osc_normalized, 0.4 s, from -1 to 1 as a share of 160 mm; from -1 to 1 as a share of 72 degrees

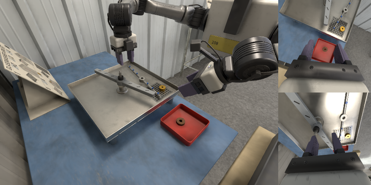R 596 -206 228, 1 0 -100, -100 8 -1, 41. L 553 87 232, 18 -68 -71, -97 -26 0, 60. Camera 895 267 506, -47 -60 -64, -77 63 -3

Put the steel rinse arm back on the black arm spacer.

[-0.438, 0.018, -0.178, 0.002, -0.002, -0.047, -0.01, 0.000, 0.000, 0.000, 0.000, 0.000, 0.000, -0.28]
